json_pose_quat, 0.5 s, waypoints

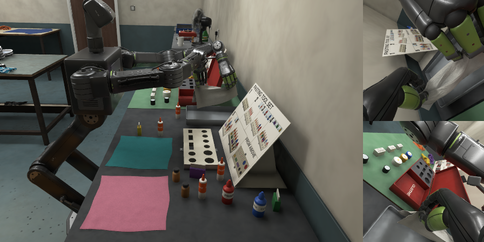R 490 241 171, 16 7 -98, -1 100 7, 0, tips 16 46 121, 21 59 125, 5 56 124, -12 53 121, -28 57 109. L 656 247 170, 35 7 -93, -3 100 7, 0, tips 16 -46 122, 21 -61 125, 4 -59 125, -12 -56 122, -28 -57 109. Base. Camera 389 -1123 620, 1 90 -44, 100 0 2
{"right": {"position": [0.490, 0.241, 0.171], "rotation": [0.080, -0.003, 0.996, 0.035], "gripper": 0.000, "thumb": [0.016, 0.046, 0.121], "index": [0.021, 0.059, 0.125], "middle": [0.005, 0.056, 0.124], "ring": [-0.012, 0.053, 0.121], "little": [-0.028, 0.057, 0.109]}, "left": {"position": [0.656, 0.247, 0.170], "rotation": [0.179, -0.007, 0.983, 0.036], "gripper": 0.000, "thumb": [0.016, -0.046, 0.122], "index": [0.021, -0.061, 0.125], "middle": [0.004, -0.059, 0.125], "ring": [-0.012, -0.056, 0.122], "little": [-0.028, -0.057, 0.109]}, "base": [0.000, 0.000, 0.000]}

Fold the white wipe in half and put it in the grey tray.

{"right": {"thumb": [0.017, 0.052, 0.119], "index": [0.021, 0.052, 0.122], "middle": [0.005, 0.055, 0.123]}, "left": {"thumb": [0.016, -0.054, 0.118], "index": [0.020, -0.053, 0.123], "middle": [0.004, -0.055, 0.123], "little": [-0.028, -0.058, 0.109]}}
